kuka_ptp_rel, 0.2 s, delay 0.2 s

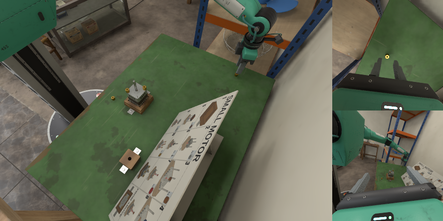R joints -27 48 43 132 -38 76 -83, 324 -308 329, 15 99 -7, 90 -10 42, 110. L joints 86 33 -111 39 -73 72 24, 772 448 54, 0 -1 -100, 35 -94 1, 34. Torso joints 644. Base. Camera 795 -176 617, -27 42 -87, 84 54 0

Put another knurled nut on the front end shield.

R: PTP_REL {A1 0.03, A2 0.04, A3 -0.05, A4 -0.03, A5 -0.01, A6 -0.03, A7 0.00}
L: PTP_REL {A1 -0.05, A2 -0.04, A3 0.05, A4 -0.21, A5 0.02, A6 0.06, A7 -0.16}
